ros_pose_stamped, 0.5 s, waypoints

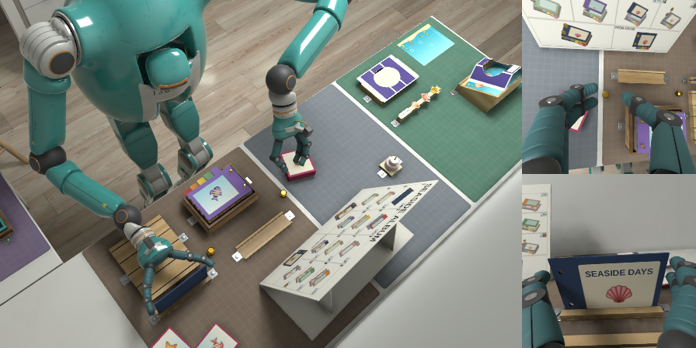R 587 -305 881, 100 0 0, 0 -100 0, 126, tips 0 -90 136, 12 88 138, -12 88 138. L 523 102 960, 47 -14 -87, -3 -99 14, 33, tips 0 27 145, 12 -23 146, -12 -23 146. Base. Camera 913 -425 2016, -34 36 -87, 65 76 6
right_pose: {position: {x: 0.5867, y: -0.3053, z: 0.8810}, orientation: {x: -0.708, y: -0.001, z: -0.706, w: 0.000}}
right_gripper: {position: 0.1261}
right_thumb: {thumb_x: 0.0000, thumb_y: -0.0901, thumb_z: 0.1360}
right_index: {index_x: 0.0115, index_y: 0.0877, index_z: 0.1383}
right_middle: {middle_x: -0.0115, middle_y: 0.0876, middle_z: 0.1383}
left_pose: {position: {x: 0.5233, y: 0.1018, z: 0.9605}, orientation: {x: 0.967, y: 0.001, z: 0.244, w: 0.071}}
left_gripper: {position: 0.0331}
left_thumb: {thumb_x: 0.0000, thumb_y: 0.0268, thumb_z: 0.1449}
left_index: {index_x: 0.0115, index_y: -0.0232, index_z: 0.1463}
left_middle: {middle_x: -0.0115, middle_y: -0.0235, middle_z: 0.1461}
base: {forward: 0.0000, left: 0.0000, turn_left: 0.000}

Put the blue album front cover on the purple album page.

right_pose: {position: {x: 0.5860, y: -0.3056, z: 0.8811}, orientation: {x: -0.709, y: -0.002, z: -0.705, w: 0.002}}
right_thumb: {thumb_x: 0.0000, thumb_y: -0.0814, thumb_z: 0.1415}
right_index: {index_x: 0.0115, index_y: 0.0779, index_z: 0.1444}
right_middle: {middle_x: -0.0115, middle_y: 0.0778, middle_z: 0.1445}
left_pose: {position: {x: 0.5232, y: 0.1016, z: 0.9609}, orientation: {x: 0.967, y: 0.001, z: 0.244, w: 0.071}}
left_gripper: {position: 0.0345}
left_thumb: {thumb_x: 0.0000, thumb_y: 0.0263, thumb_z: 0.1454}
left_index: {index_x: 0.0115, index_y: -0.0254, index_z: 0.1466}
left_middle: {middle_x: -0.0115, middle_y: -0.0254, middle_z: 0.1464}
